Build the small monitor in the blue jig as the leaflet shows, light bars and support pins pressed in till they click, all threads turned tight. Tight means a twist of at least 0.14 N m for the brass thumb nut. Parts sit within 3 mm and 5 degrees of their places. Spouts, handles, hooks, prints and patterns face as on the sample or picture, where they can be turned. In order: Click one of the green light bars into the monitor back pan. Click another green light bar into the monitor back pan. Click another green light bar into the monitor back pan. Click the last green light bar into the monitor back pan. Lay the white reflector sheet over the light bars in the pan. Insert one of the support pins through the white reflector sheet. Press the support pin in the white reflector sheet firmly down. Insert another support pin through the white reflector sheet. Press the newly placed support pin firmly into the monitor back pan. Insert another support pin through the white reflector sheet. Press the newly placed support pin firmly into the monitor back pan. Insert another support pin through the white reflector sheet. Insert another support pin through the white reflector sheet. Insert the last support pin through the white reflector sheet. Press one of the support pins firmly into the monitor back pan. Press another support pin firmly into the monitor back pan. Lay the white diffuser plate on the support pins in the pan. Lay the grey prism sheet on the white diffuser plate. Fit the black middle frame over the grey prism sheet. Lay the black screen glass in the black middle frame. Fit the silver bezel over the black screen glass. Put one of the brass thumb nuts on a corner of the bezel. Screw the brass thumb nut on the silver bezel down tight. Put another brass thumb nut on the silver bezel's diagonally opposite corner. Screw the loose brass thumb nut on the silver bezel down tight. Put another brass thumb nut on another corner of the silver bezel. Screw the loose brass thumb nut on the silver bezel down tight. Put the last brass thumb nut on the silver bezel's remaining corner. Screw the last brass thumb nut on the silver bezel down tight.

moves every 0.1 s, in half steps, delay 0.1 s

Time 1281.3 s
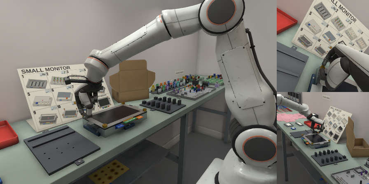C515 R439573424496600503444495583004t525549654i526584657m509564589r486561580l469560572e556478362

R504498498502586497500
R502500497501586498500t500505498i501493497
R501500498501582498500
R501500498501580496500
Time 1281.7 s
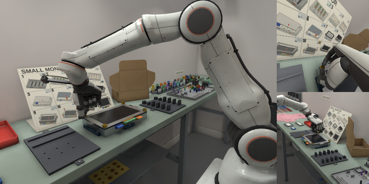C515 R439573424498600505505495600004t525548654i526583657m509564589r486561580l469560572e543483361

R502500497500578497500
R501500498500574497500
R503500500500566497500
R503502500500562497500i501495498
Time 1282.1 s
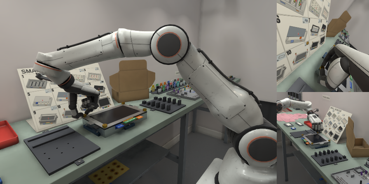C515 R439572423502600505558495581004t524548654i526582657m509564589r486561580l469560572e525497364

R503502500498556499500t500502499i500498499
R501502498498544499500t500499500i500501500
R503502500498516499500
R503502500498484499500t501498500i500502500
